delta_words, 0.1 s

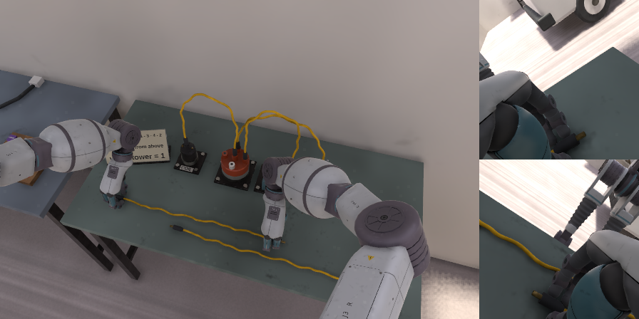R 93 1129 455, 1 100 -1, -28 -1 -96, 18, tips 21 38 153, 34 77 155, 9 77 155. L -442 1129 613, -1 100 0, 29 0 96, 19, tips 21 -38 153, 34 -77 155, 9 -78 155. Camera 1149, -1 83 56, 100 2 0

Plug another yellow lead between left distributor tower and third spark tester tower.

R left 1 down 2 tipaway 0 close 18t500504500i500497500m500494500 L down 2 tipaway 0 close 19t501496500i500504500m500506500
